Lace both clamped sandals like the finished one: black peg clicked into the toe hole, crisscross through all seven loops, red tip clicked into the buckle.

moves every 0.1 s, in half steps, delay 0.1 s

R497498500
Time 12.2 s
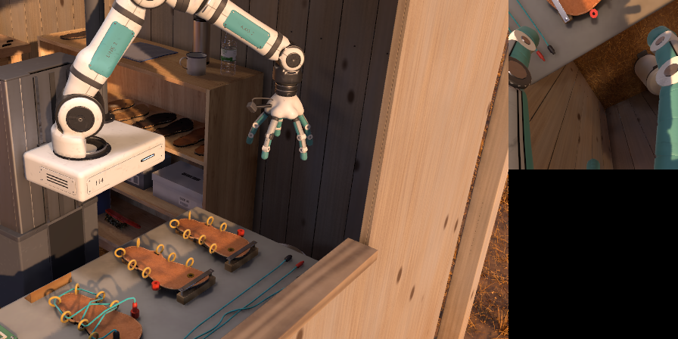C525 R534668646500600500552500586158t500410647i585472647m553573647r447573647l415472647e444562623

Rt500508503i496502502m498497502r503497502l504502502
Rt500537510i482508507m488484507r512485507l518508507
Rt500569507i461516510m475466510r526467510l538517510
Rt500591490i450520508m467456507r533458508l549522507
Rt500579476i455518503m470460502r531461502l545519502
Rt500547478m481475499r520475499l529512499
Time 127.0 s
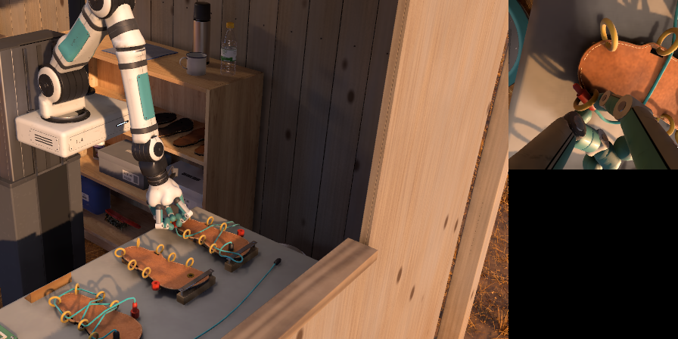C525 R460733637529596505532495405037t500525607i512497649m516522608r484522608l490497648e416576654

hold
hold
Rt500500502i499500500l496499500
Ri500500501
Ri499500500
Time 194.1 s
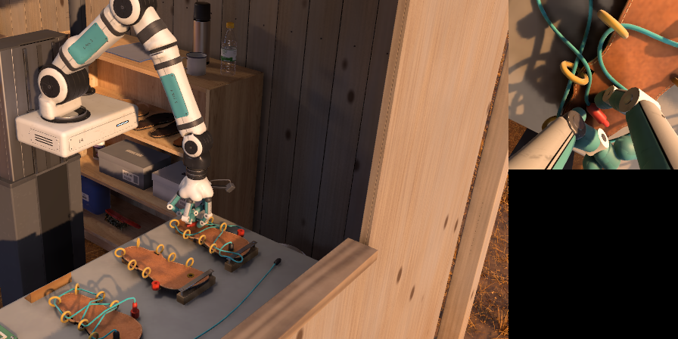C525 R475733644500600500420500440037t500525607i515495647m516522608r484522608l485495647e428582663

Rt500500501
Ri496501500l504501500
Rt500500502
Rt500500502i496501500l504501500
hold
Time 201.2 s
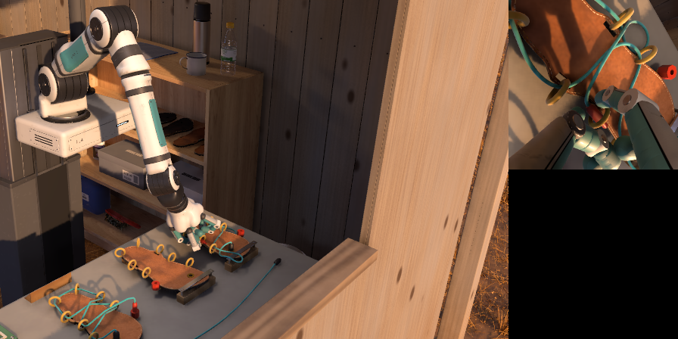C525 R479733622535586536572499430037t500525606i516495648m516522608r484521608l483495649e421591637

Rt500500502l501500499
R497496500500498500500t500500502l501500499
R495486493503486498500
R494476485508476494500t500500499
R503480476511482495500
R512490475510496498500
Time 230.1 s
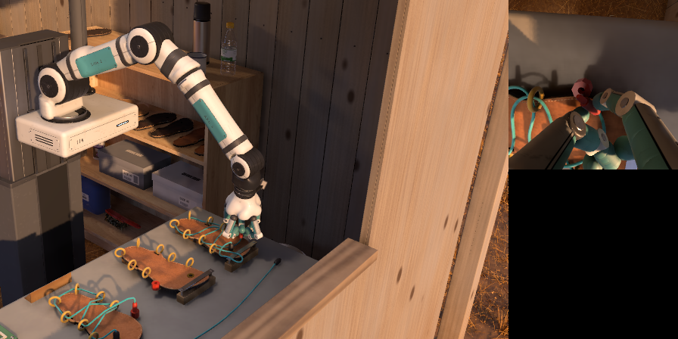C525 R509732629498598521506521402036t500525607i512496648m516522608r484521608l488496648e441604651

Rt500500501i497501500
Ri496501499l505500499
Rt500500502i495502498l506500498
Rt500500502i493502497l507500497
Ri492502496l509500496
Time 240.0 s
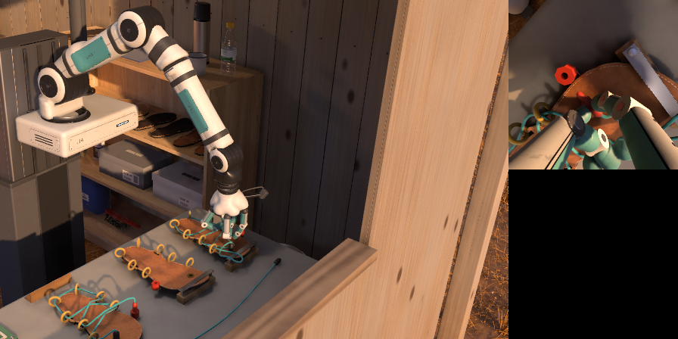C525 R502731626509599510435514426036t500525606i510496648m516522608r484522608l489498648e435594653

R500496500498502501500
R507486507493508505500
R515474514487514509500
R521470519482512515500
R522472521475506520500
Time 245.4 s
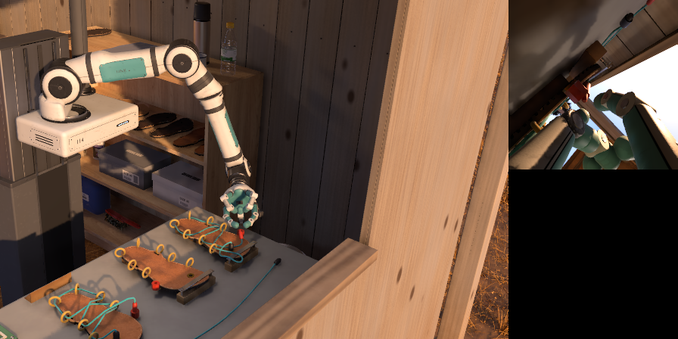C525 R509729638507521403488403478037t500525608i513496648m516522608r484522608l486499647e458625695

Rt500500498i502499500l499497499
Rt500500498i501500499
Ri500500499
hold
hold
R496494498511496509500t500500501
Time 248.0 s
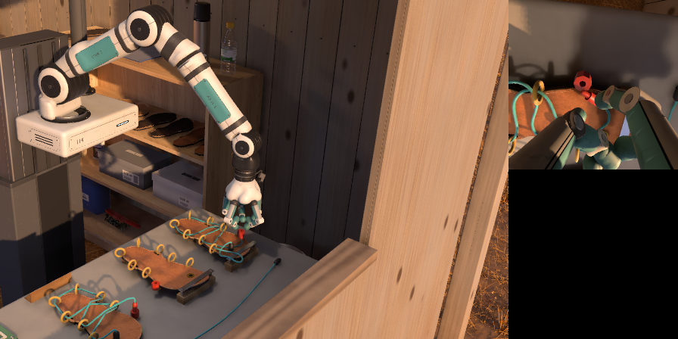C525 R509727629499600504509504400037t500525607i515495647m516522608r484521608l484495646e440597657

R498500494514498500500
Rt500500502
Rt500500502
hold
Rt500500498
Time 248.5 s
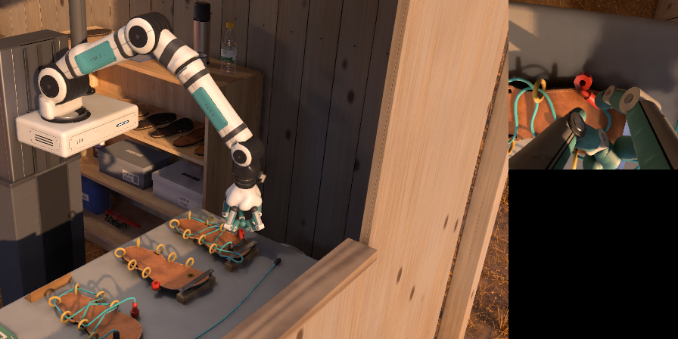C525 R509727629499599511510511401037t500525609i515495647m516522608r484522608l484495646e440598655

R497502500t500499499
R497510500t500499499
R499516498500498500500t500500499
R498516497
R498514497500498500500t500500501
R497512500
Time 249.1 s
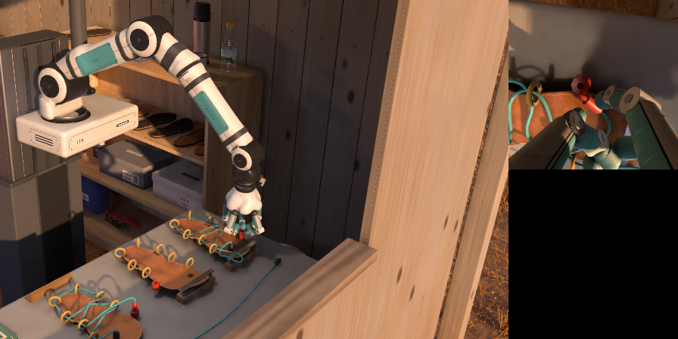C525 R509731628499599511511511401037t500525606i515495647m516522608r484522608l484495646e441601654

R497508500t500500502
Rt500500502
hold
Rt500500499
hold
Ri496501500l504501500
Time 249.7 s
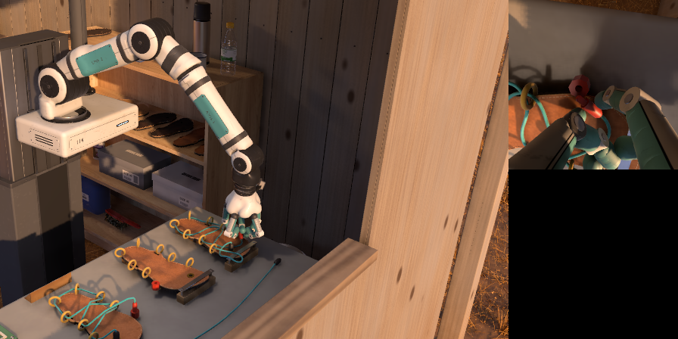C525 R509733628499599511511511401037t500525607i515495647m516522608r484522608l484495646e442602654

Rt500500499
hold
Rt500500501i496501500l504501500
hold
Rt500500502
Rt500500502i496501500l504501500
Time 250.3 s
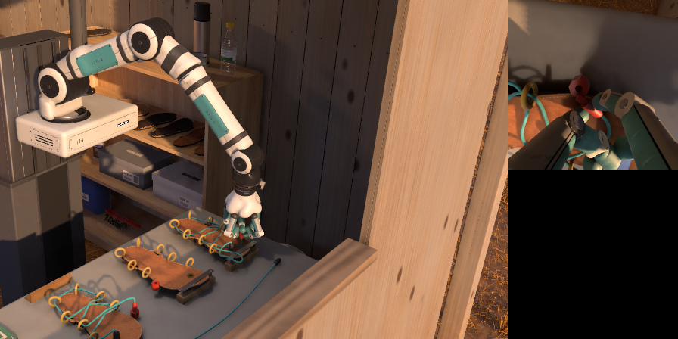C525 R509733628499599511511511401037t500525607i512496648m516522608r484522608l488496648e441602654

hold
Rt500500499
Rt500499499i493502497l505501498
hold
hold
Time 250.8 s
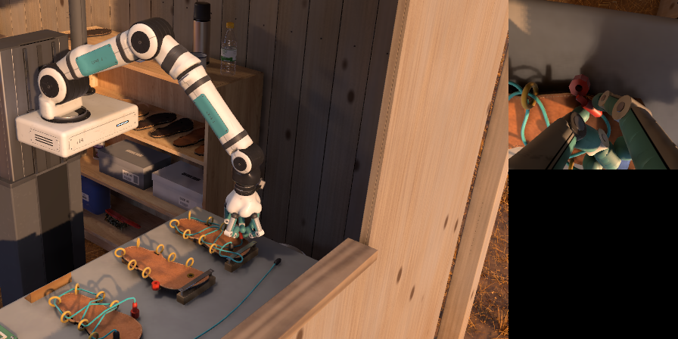C525 R510732628499599511511511401037t500525607i511497649m516522608r484522608l488497649e441602654

R496498498
R497494495
R497494495
hold
hold
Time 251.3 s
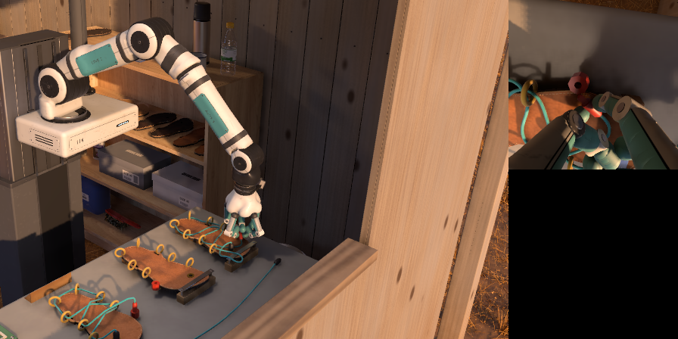C525 R509732628499599511511511401036t500525607i511498649m516522608r484522608l488497649e441602654

hold
hold
R489496495498518501500
R480496489496538501500
R479496488494546499500
R479498491493546500500
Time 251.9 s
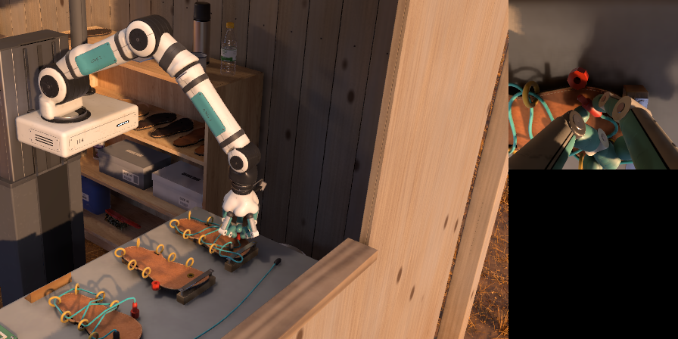C525 R507732626500600508489508401036t500525607i511498649m516522608r484522608l488497649e439599654

R480498492492546503500
R481498494491546504500
R482498495488544504500
R484498499489544505500
R486498500489544505500
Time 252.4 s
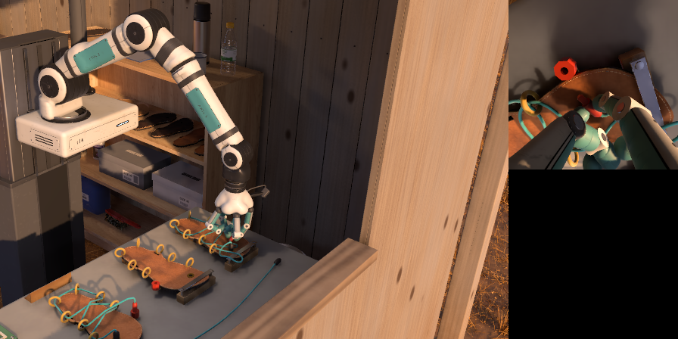C525 R503732624499600500453500412036t500525607i511498649m516522608r484522608l488497649e438596655

R487498499490542507500
R492502499495526503500
R494506499498510501500
R496504498
hold
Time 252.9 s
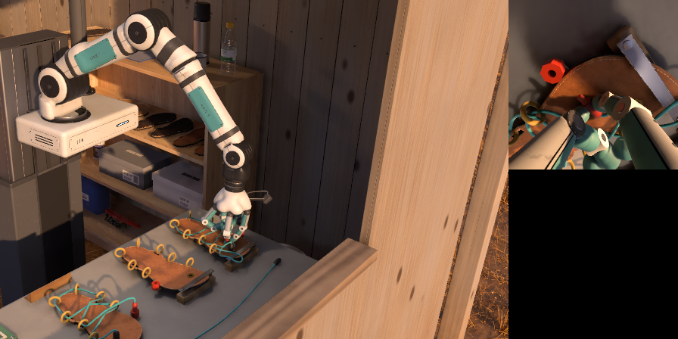C525 R501732624495600495433493426036t500525607i511498649m516522608r484522608l488497649e439596657

hold
hold
Rt500500502i504499500l497498500
Rl497497500
Rt500500499l497496500
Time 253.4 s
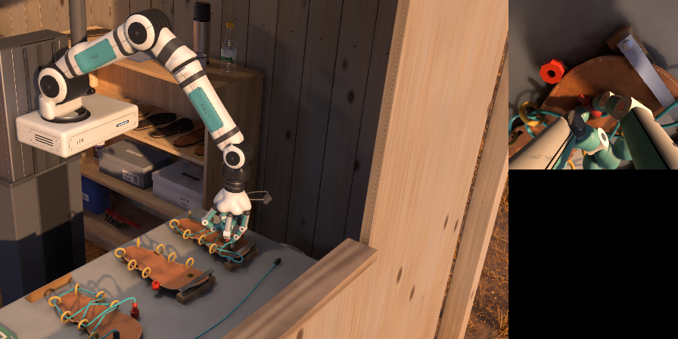C525 R501733624495600495434493426037t500525608i512497649m516522608r484522608l487496649e439597656

Rl497498500
Rt500500498i501499499l496499500
Ri502498500l497501500
Rl499501499
Rt500500501i501499499l501501499
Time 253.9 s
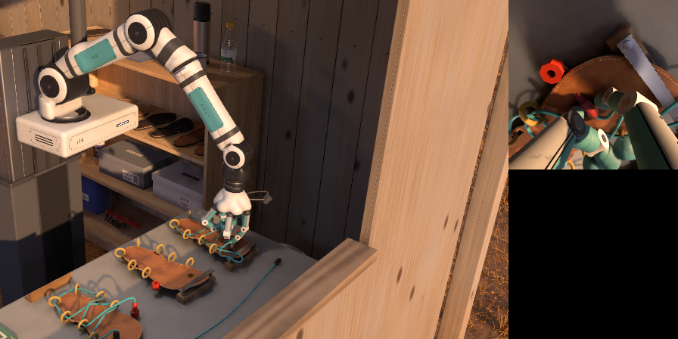C525 R501733624495600495434493426037t500525606i515496648m516522608r484522608l482494649e439597656

Rt500500502l502501498
Rt500500502
Rt500500502
hold
Rt500500499
hold
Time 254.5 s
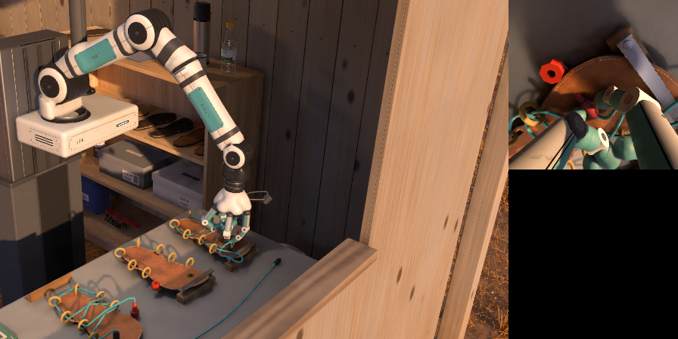C525 R501733624495600495434493426037t500525608i516495647m516522608r484522608l485495647e439597656

hold
R497498500502500499500t500500499
R493500497512498489500
R489500495522496479500t500500501
R486498490527494476500
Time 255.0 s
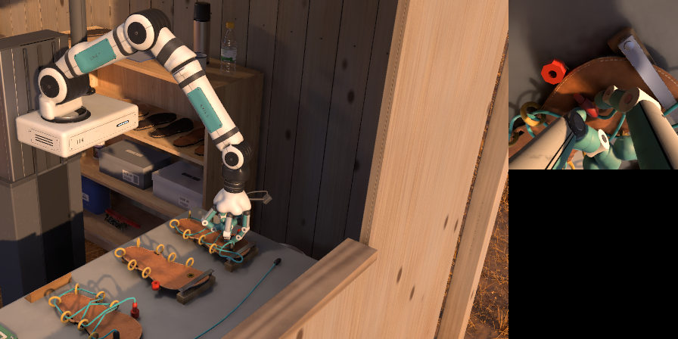C525 R501733624500600501434501425037t500525606i516495647m516522608r484522608l485495647e437595654

R489498491527494476500t500500502
R491498491527496476500t500500502
R490500492530496477500
R489500491530494477500t500500499
R490500492527494479500t500499499
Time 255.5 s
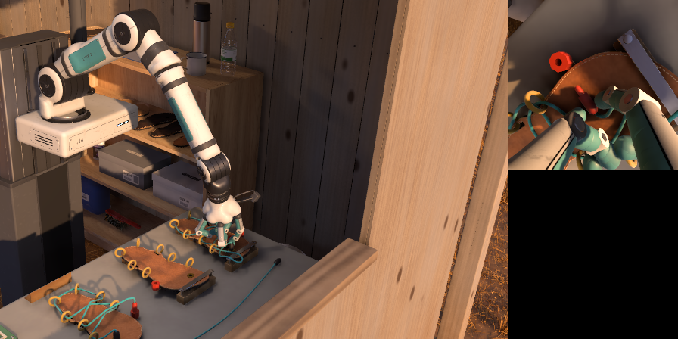C525 R499733623519595524440530426037t500526608i516495647m516522608r484522608l485495647e432596646

R495502496517496486500
R497506500t500500499
hold
Rt500500501
hold
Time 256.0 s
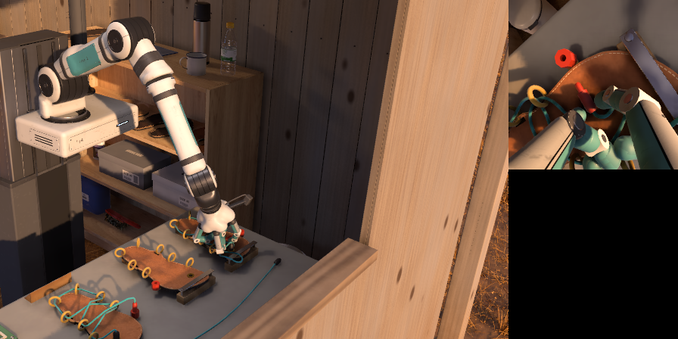C525 R498734622527589536446545429037t500525607i515495647m516522608r484522608l485495647e430599640

Rt500500502i500500499
Rt500500502
hold
Rt500500499
R498498501t500499499i500500501
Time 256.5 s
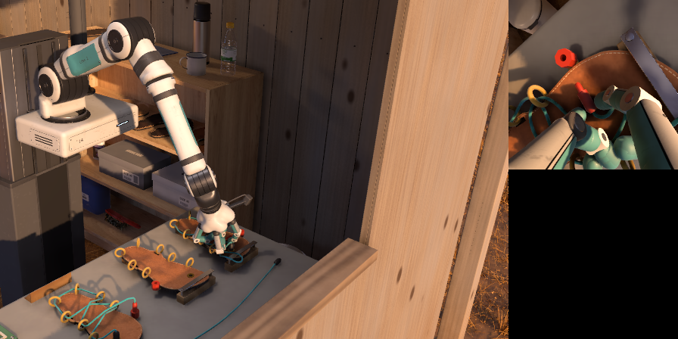C525 R498734622527589536446545429037t500525609i515495646m516522608r484522608l485495646e431599640

Rl500500501
Rt500500499
hold
hold
Rt500500501l499499499
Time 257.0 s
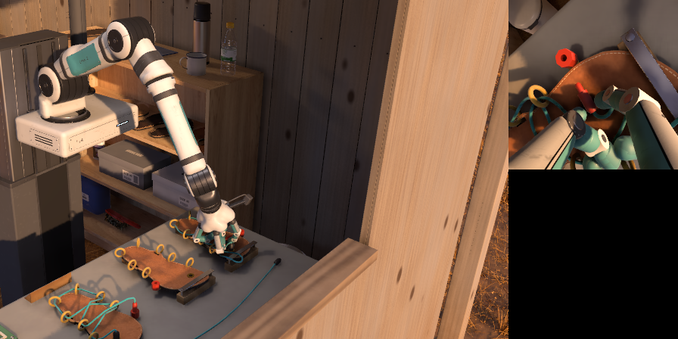C525 R498734623527589536446545429037t500525607i515495647m516522608r484522608l485495647e431599640

Rt500500502i496501500
Rl504501500
Rt500500502l503501500
Rt500500499i497502500
Rt500499499i497502500l503501500
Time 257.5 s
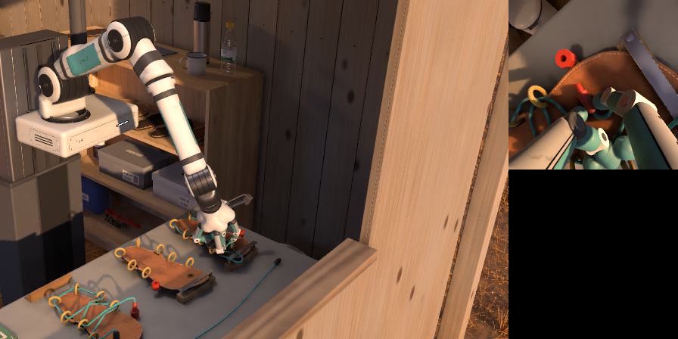C525 R498734622527589536446545429037t500526608i513495648m516522608r484522608l487495647e430599640

Ri497503500l503501500
Rt500500499l503501500
R497502502i497504499l503502500
Rt500500501l503502500
Ri496504498
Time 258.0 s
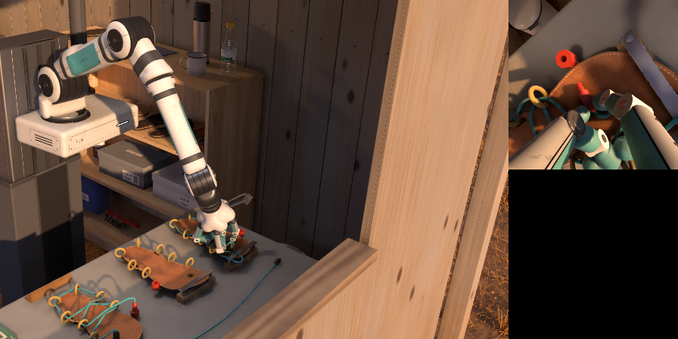C525 R498733622528589536446545429037t500525607i512496649m516522608r484522608l489497648e430598640

Rt500500502l504502499
Rt500500502l505502498
Rl507502497
Rt500500498i496504498l508502496
Rt500499499
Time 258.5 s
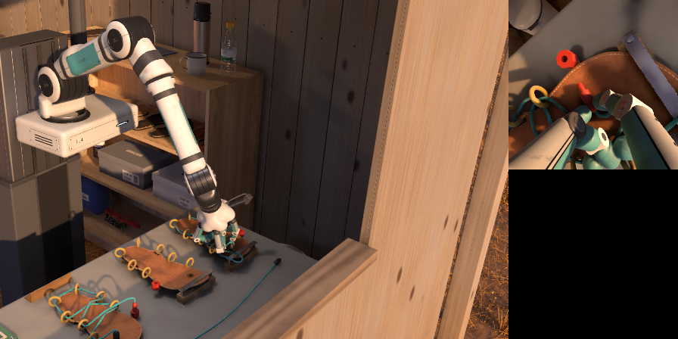C525 R498733623528589536446546429037t500525608i512496649m516522608r484522608l491497648e430598640

R498500501t500499499i497503499
R498496501t500500499l506501497
R497490500l505501497
R497488500t500500501i496502498l504500498
Rl502499498
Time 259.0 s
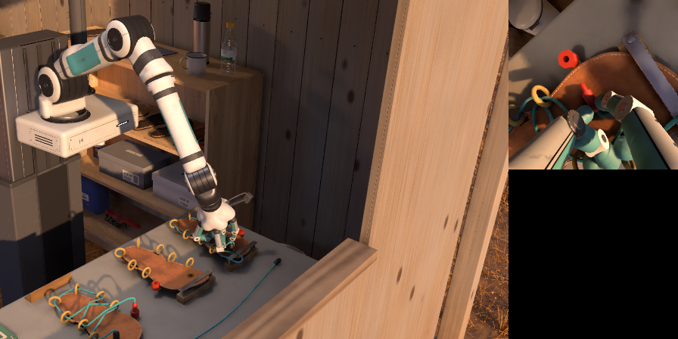C525 R498732623527589536446545429037t500525606i514499650m516522608r484522608l493498647e430598640

Rt500500502l501499499
Rt500500502i496501498l501498499
Ri496502498l501499499
R505488507495496503500t500500499l502500499
R515476514489490508500
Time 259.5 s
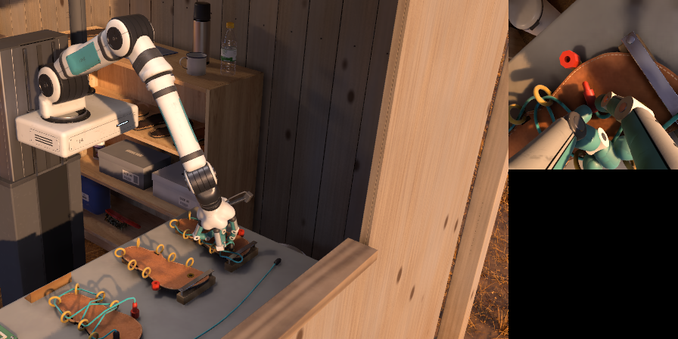C525 R499731623526590536446544428037t500525608i513500649m516522608r484522608l491496647e430597642

R522468521482484513500
R522468524477482516500
R519470523469484519500
R518474522465484520500
R518476522463484521500
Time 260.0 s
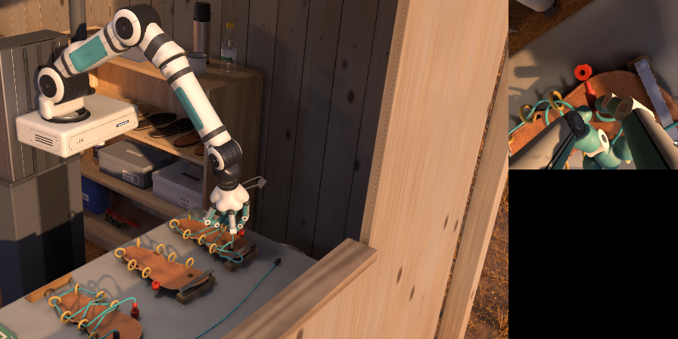C525 R504724628508598516454518413037t500525607i512500649m516522608r484522608l491497647e434592654

R518478522461486520500
R515482521459486519500
R512484521461486518500
R511488519461484518500
R510490518460484516500
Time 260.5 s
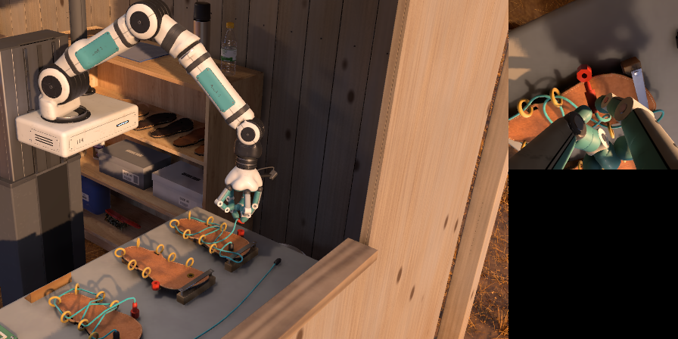C525 R508719633491598480466478408037t500525607i512500649m516522608r484522608l491497647e439592667

R506494515460484513500
R505494514459482512500
R501498512459480512500
R498502511460480509500
R494506509459480507500
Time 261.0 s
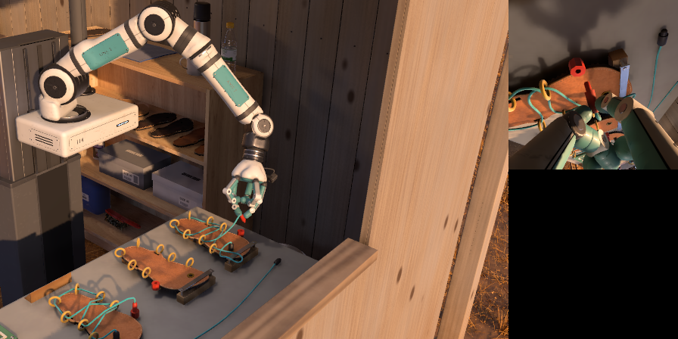C525 R510719636487582445485443419037t500525607i512500649m516522608r484522608l491497647e445596679

R493508507459480507500
R493512507459482504500
R494514509458484503500
R494520512461488503500
R496522512463494504500
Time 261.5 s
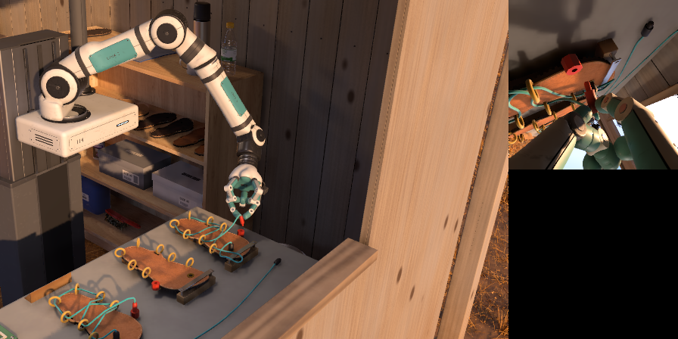C525 R509722638495555417499417445037t500525607i512500649m516522608r484522608l491497647e451605688

R497516507476498500500
hold
R496498498497500500500
hold
hold
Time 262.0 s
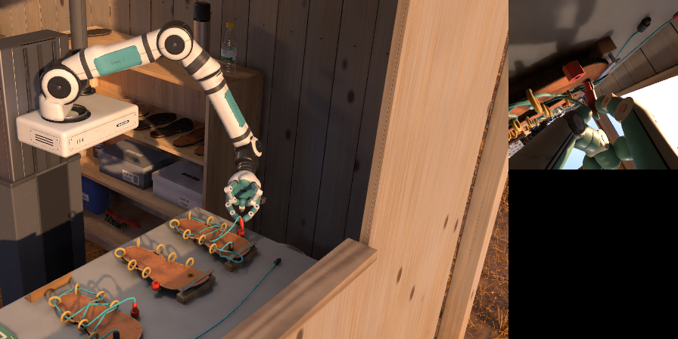C525 R509724638495545411500411454037t500525607i512500649m516522608r484522608l491497647e453611691

R500500500503500515500
R501502502503498529500
R503504500503498535500
R501504502501500533500
R500504500502500520500
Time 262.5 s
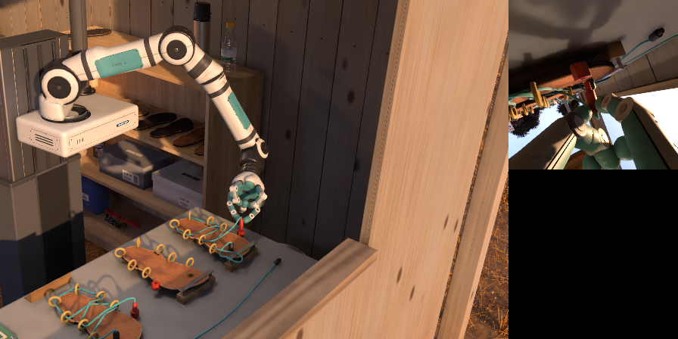C525 R510725639485545412521414453037t500525607i512500649m516522608r484522608l491497647e455616691

R499502498500500507500
hold
hold
R497498500
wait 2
R497500500
R497502500
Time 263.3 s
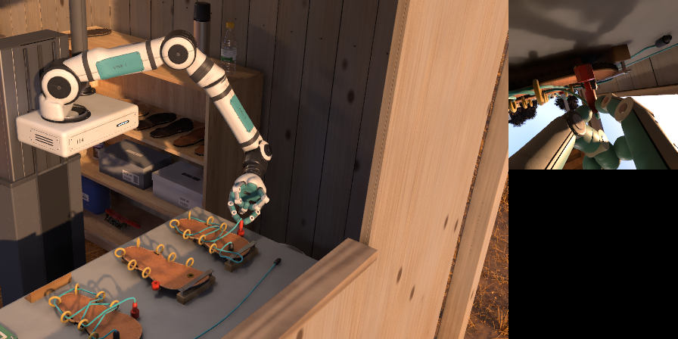C525 R510726639484544412524415453037t500525607i512500649m516522608r484522608l491497647e456618691

R497504500
R496504498
R496504498
R496504498
hold
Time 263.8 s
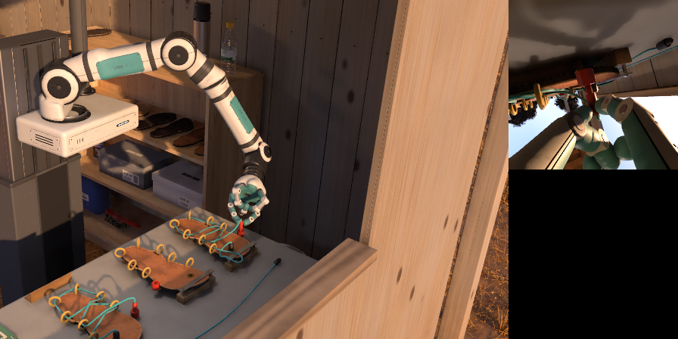C525 R509727638484544412524415453037t500525607i510501648m516522608r484522608l493497646e456619691

Rl500501500
Rt500500501
Rt500500502
Rt500500502
hold
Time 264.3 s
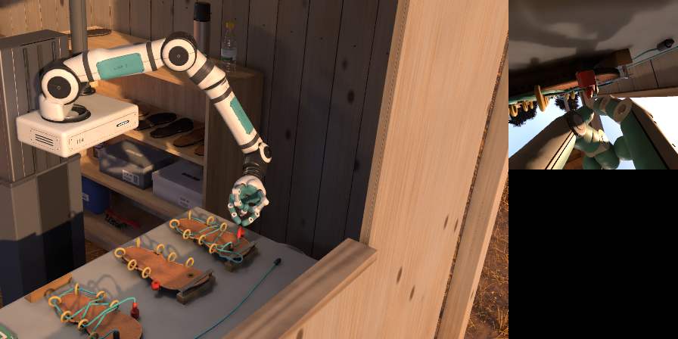C525 R509727638484544412523415453037t500525608i510501648m516522608r484522608l493498646e456619691

Rt500500499
Rt500499499
hold
Rt500500499
hold
Rt500500501
Ri502495501l497499500
Rt500500502
Rt500500502i503496501l497499500
Ri503498500l497499500
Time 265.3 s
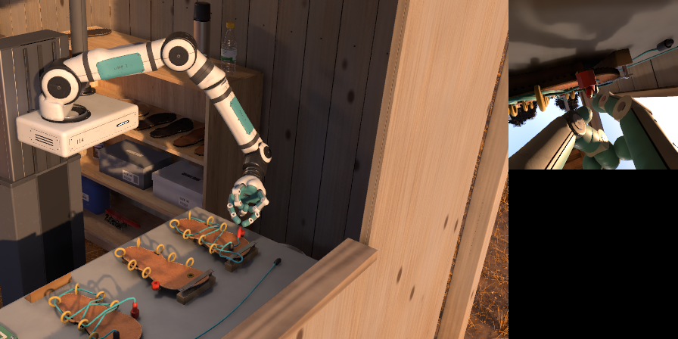C525 R509727638484544412523415453037t500525608i511497648m516522608r484522608l491497646e456619691

Rt500500498i503499500l497499500
Rt500499499i504499500l497499500
Rt500499499l496499501
Rt500500499i504499500
Ri502499500
Rt500500501i501500499
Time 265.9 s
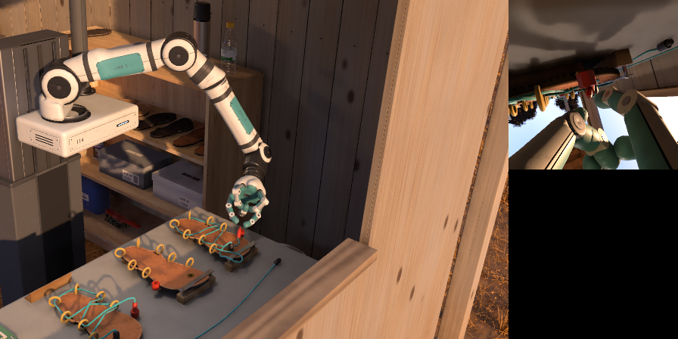C525 R509727638484544412523415453037t500525607i516495648m516522608r484522608l485496647e456619691

Ri499500499
Rt500500502i499500499
Rt500500502
R498494497513500501500
R497486492537500504500t500500499
R497482485553504502500
R496484483558508499500
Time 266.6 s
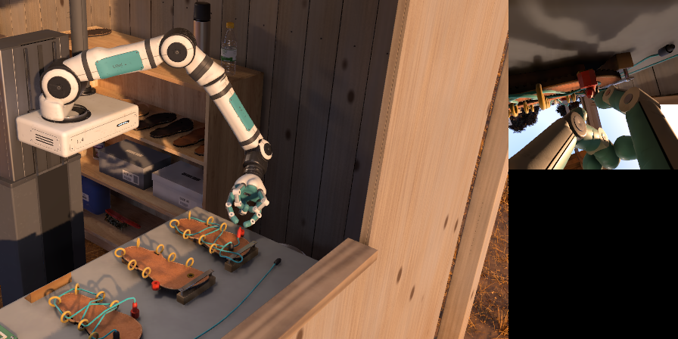C525 R509726638483558421525424439037t500525608i516495647m516522608r484522608l485496647e453610686

R497490482557510494500t500500499
R496494481556514490500
R495496479555518484500t500500501
R494496477552522480500
R492498479551524479500t500500502
